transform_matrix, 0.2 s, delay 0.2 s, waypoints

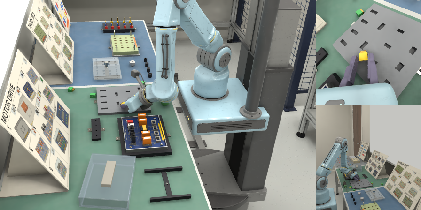R 435 161 26, 62 -53 -57, -65 -76 0, 25. Base. Camera 562 1447 852, -16 -82 -54, -99 16 4
matrix: 0.439 -0.647 0.623 0.435 -0.370 -0.762 -0.531 0.161 0.819 0.002 -0.574 0.026; gripper: 0.025
base: 0.000 0.000 0.000

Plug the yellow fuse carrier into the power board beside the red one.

matrix: 0.435 -0.648 0.625 0.435 -0.377 -0.762 -0.527 0.161 0.817 -0.006 -0.576 0.026; gripper: 0.000
